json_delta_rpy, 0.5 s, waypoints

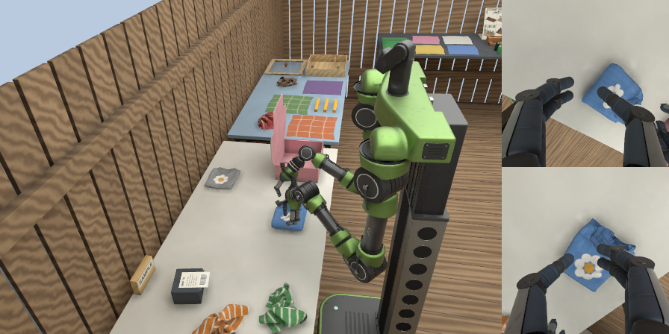R 428 -260 127, 21 -1 -98, -79 -59 -17, 34, tips 0 -26 146, 12 25 147, -12 25 147. L 393 -75 137, 22 -6 -97, 49 -85 16, 34, tips 0 26 146, 12 -25 147, -12 -25 147. Base. Camera 250 1210 1299, 18 -81 -56, -98 -17 -7

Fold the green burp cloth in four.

{"right": {"position": {"x": 0.2, "y": 0.0, "z": 0.3}, "rotation": {"roll": 0.2, "pitch": -0.2, "yaw": 0.0}, "thumb": {"thumb_x": 0.0, "thumb_y": -0.1, "thumb_z": 0.0}, "index": {"index_x": 0.0, "index_y": 0.4, "index_z": -0.1}, "middle": {"middle_x": 0.0, "middle_y": -0.3, "middle_z": -0.1}}, "left": {"position": {"x": 0.7, "y": -0.2, "z": -0.4}, "rotation": {"roll": 0.1, "pitch": 0.0, "yaw": 0.0}, "thumb": {"thumb_x": 0.0, "thumb_y": 0.1, "thumb_z": 0.0}, "index": {"index_x": 0.0, "index_y": 0.1, "index_z": 0.1}, "middle": {"middle_x": 0.0, "middle_y": 0.5, "middle_z": 0.0}}, "base": {"forward": 15.7, "left": 63.5, "turn_left": -4.2}}
